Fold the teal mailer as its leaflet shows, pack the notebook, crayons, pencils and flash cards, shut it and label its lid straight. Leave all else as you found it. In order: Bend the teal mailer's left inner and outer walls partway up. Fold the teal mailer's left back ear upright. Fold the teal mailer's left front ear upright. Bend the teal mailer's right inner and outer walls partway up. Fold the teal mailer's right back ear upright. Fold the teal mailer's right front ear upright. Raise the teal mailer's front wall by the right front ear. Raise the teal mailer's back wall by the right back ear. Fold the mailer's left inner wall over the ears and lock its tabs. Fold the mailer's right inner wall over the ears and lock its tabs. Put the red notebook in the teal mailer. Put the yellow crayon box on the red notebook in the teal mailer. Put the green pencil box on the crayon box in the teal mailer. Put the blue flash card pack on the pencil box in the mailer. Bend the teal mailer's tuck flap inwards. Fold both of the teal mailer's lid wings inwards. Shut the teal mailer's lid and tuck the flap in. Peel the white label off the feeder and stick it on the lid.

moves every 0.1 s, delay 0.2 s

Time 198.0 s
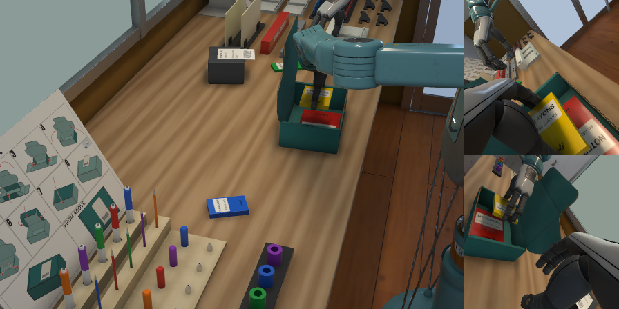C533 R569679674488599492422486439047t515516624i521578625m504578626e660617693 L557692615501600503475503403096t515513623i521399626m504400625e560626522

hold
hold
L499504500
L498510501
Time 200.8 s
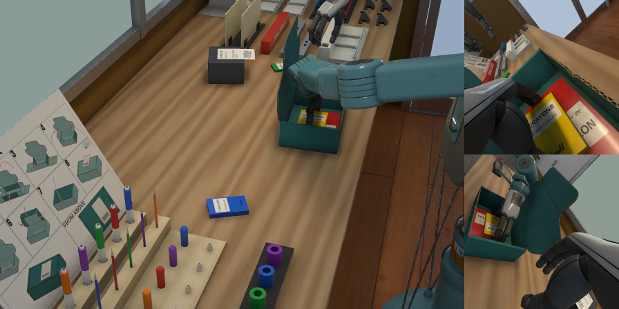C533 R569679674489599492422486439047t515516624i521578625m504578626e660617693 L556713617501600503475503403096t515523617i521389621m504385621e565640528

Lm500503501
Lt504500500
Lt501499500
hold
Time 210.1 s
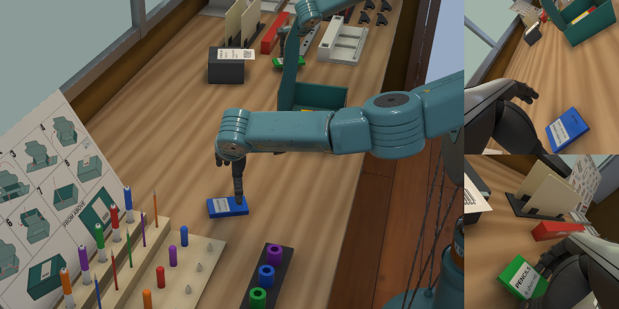C533 R546708709499600504477496597043t515508624i521567625m504566625e619631674 L500694519499600503522503403096t516521618i521386619m504385620e566629468

R510471479500493500500
R516482466500488500500e522480516
R520493457500485500500
R519499460499486500500
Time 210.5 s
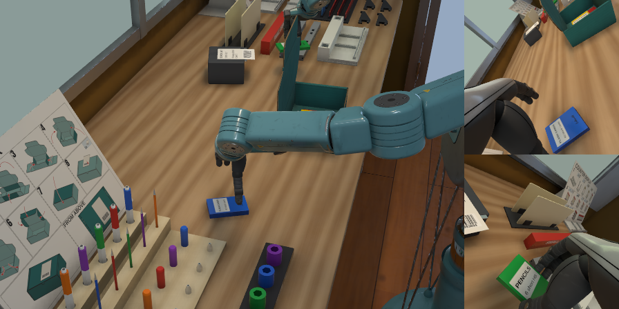C533 R549693703498600504469496595043t515508624i521567625m504566625e626622680 L500694519499600503522503403096t516521618i521386619m504385620e566629468

R515501468499489499500
R512501473499490499500
R512501472500490500500
R516501463500487500500
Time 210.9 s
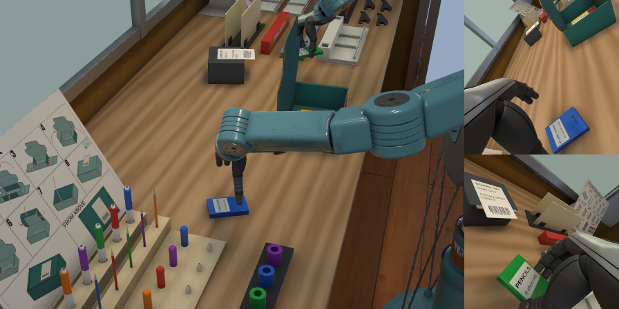C533 R557692687498600504452496587043t515508624i521567625m504566625e634618685 L500694519499600503522503403096t516521618i521386619m504385620e566629468

R519501452500484500500e507499503
R514501446499482500500e500498500
R506501447499482499500e491499496
R500501456500485499500e484499492
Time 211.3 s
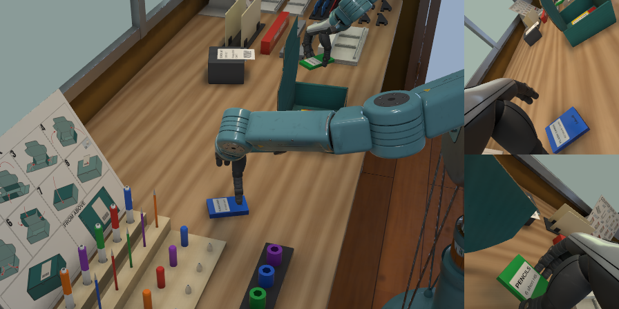C533 R563692670496600504435495575043t515508624i521567625m504566625e638618687 L500694519499600503522503403096t516521618i521386619m504385620e566629468

R497501466500489499500t499513499m501496499
R496500470499491500500
R495500471499491500500
R495500472500491499500
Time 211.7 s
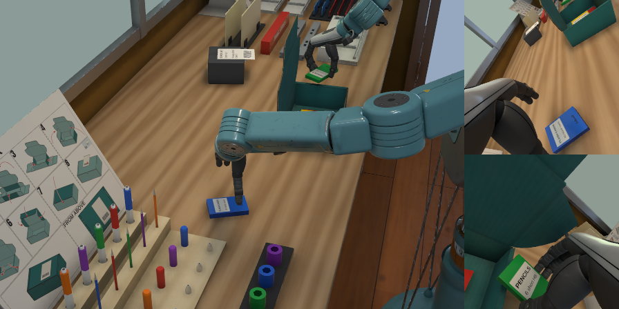C533 R563693652497600503421496561043t514509624i521567625m504566625e633617684 L500694519499600503522503403096t516521618i521386619m504385620e566629468

R495501472500491499500
R496501471500491500500e485499490
R496500469499490500500e485497490
R494500460499487500500e480498485
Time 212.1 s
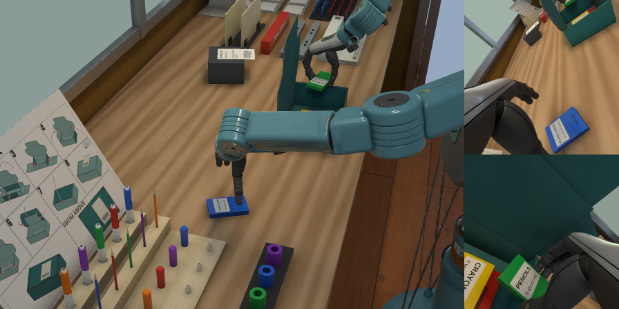C533 R561693640497600502413496549043t513509624i521567625m504567625e627618681 L500694519499600503522503403096t516521618i521386619m504385620e566629468

R492500453500485500500t502513500m500495499e475501479
R493500457500486500500e478501480
R495500468500489500500
R498500483
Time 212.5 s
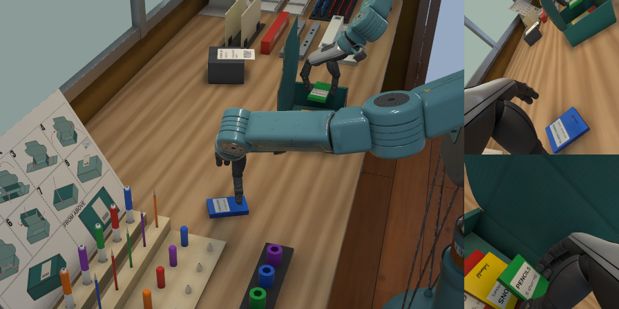C533 R559693622497600502405496532043t514509624i521567625m504567626e618617674 L500694519499600503522503403096t516521618i521386619m504385620e566629468

hold
hold
hold
hold
R498504500
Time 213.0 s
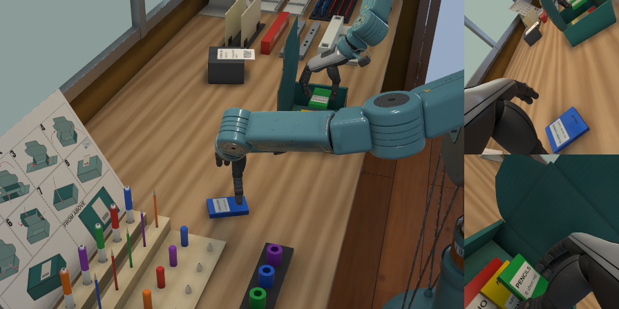C533 R558693616497600501403496525043t514509625i521567625m504566626e614618670 L500694519499600503522503403096t516521618i521386619m504385620e566629468

R495510500
R493518501
R492523501
R495526500
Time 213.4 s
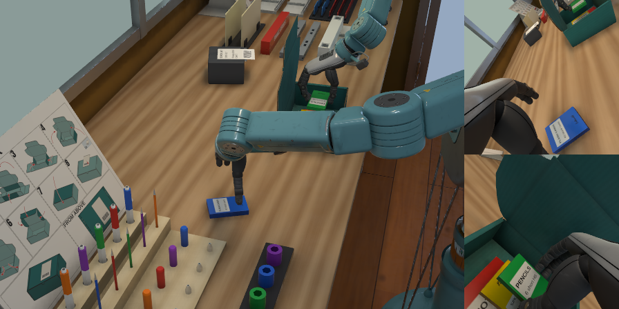C533 R556696616497600501403496525043t514509625i521567625m504566626e613619669 L500694519499600503522503403096t516521618i521386619m504385620e566629468

R497525500e496513494
R499519500500500500500
R499513500
R500509500
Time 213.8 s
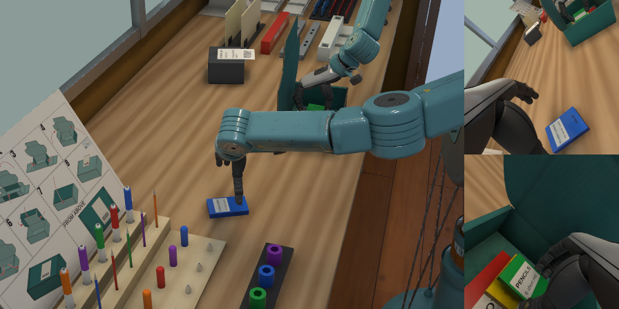C533 R554706616497600501403497525043t514509625i521567625m504566626e612626667 L500694519499600503522503403096t516521618i521386619m504385620e566629468

R500507500
hold
hold
hold
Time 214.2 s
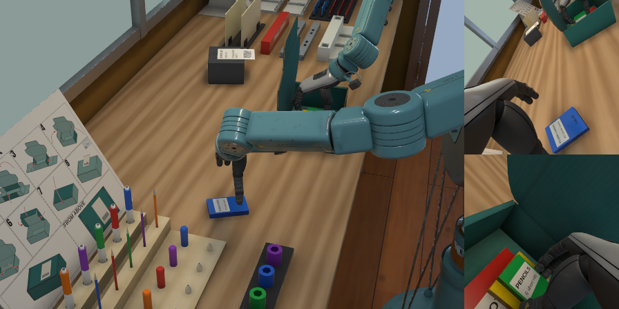C533 R554709616497600501403497525043t514508625i521567625m504566626e611627666 L501694519499600503522503403096t516521618i521386619m504385620e566629468

R501506501
Rt501510499i500496499m500496499
Rt500503500i500498500m500499500
Rt500499500i500501500m500501500
Rt500499500i500501500m500502500
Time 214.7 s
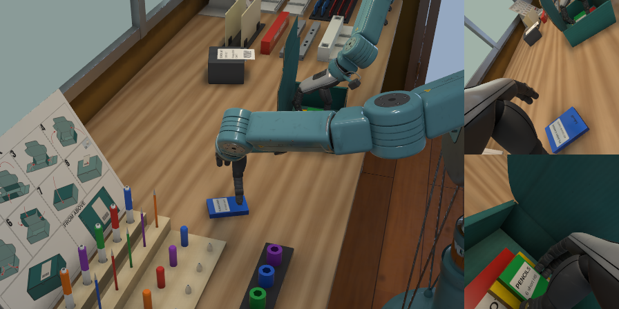C533 R554709616498600501403498525043t514508625i521567625m504566626e611627666 L501694519499600503522503403096t516521618i521386619m504385620e566629468

Rt500498500i500502500m500502500
Rt500497500i500502500m500503500
Rt500494500i500507500m500507500
Rt501489500i500517500m500520499
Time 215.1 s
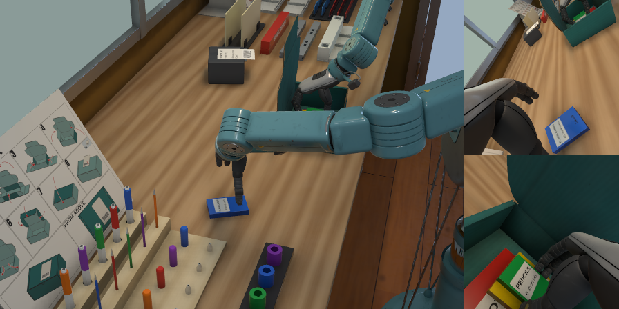C533 R554709616498600501403498525046t514507624i521569625m504568626e611627666 L500694519499600503522503403096t516521618i521386619m504385620e566629468

Rt502483499i500520500m500522499
Rt502482499
Rt501492499m500513500
Rt500504501m500506500
